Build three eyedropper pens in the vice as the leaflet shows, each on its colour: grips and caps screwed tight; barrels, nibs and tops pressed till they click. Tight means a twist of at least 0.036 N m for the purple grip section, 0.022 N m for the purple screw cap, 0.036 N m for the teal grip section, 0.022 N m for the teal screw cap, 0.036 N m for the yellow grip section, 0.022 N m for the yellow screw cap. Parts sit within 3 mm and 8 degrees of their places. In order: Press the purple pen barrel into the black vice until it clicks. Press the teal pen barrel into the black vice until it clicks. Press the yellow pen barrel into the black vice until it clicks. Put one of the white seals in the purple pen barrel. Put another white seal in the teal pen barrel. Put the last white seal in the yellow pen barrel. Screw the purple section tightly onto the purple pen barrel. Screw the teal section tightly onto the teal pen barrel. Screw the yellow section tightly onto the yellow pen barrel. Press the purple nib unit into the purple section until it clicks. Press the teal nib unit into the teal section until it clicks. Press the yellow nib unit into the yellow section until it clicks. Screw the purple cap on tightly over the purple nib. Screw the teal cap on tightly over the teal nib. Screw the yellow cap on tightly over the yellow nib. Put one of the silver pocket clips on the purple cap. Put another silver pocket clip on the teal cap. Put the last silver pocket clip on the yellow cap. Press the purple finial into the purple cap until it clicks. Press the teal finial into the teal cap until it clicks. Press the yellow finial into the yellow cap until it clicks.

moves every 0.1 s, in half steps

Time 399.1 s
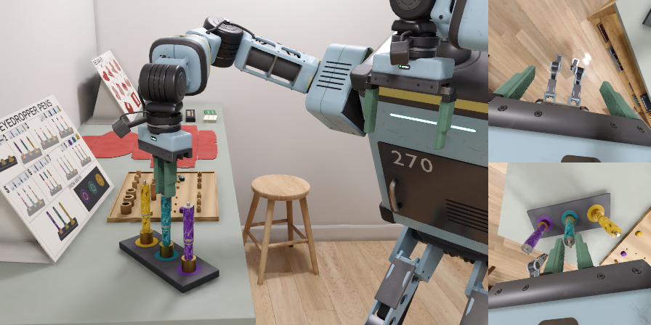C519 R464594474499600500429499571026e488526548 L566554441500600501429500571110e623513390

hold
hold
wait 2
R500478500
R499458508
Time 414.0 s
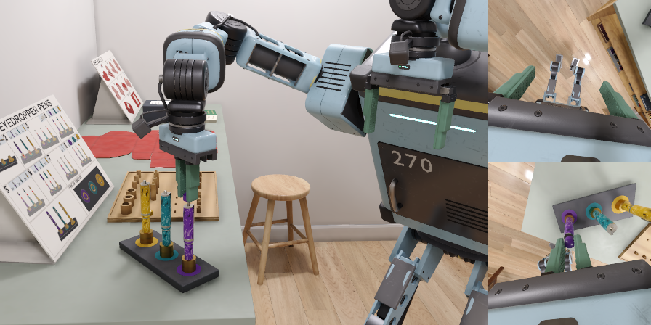C519 R477590460499600500433499574016e489523536 L566554441500600501429500571110e623513390

hold
R500500500
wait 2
R500502500
R502502498
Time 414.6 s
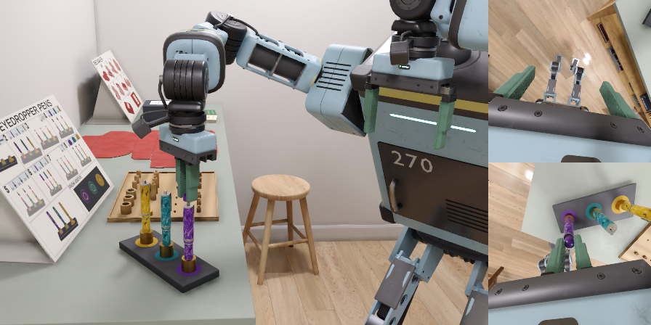C519 R477590460499600500433499574016e489523536 L566554441500600501429500571110e623513390

R502504498500500502500
R500504498
R500506500
R500508500
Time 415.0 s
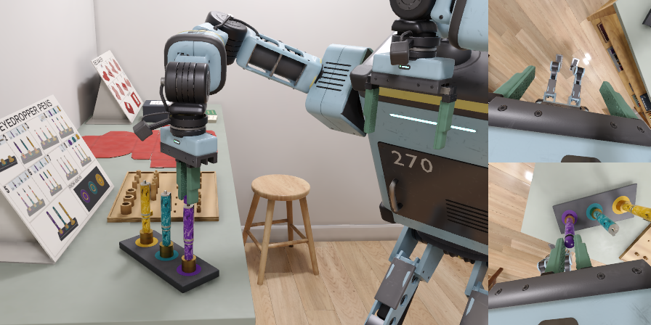C519 R477592460498600500433498574016e489523536 L566554441500600501429500571110e623513390

R500508500
hold
R500500500
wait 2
R500506500
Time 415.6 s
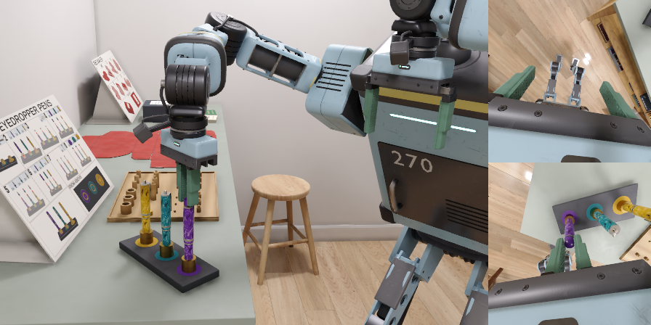C519 R477592460498600500433498574016e489524536 L566554441500600501429500571110e623513390

R500512500
R498516500500500498500
R498522502
R498522502
